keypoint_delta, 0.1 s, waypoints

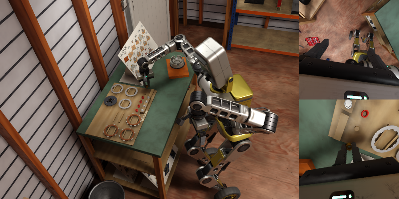R -166 1468 1435, 1 100 0, -95 1 -30, 16. L 102 1061 732, 0 100 0, -26 0 96, 110. Base. Camera 1527, -7 75 66, 100 10 0

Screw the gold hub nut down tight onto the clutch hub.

R540460540484500497516500503 L500500500 B500500500
